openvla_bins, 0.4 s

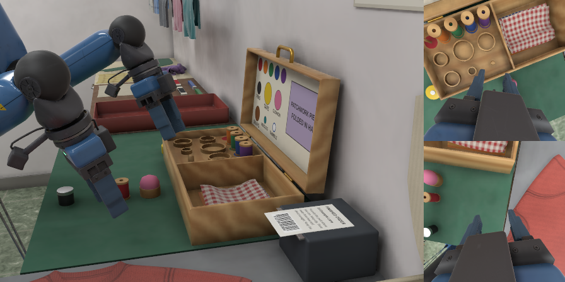R -165 95 770, 33 83 46, 51 25 -82, 60. L -83 -24 1024, 42 90 15, -34 31 -89, 42. Base. Camera 1177, -3 -95 -31

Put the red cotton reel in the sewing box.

128 128 128 128 128 128 163 72 154 98 126 94 117 115 128 128 128
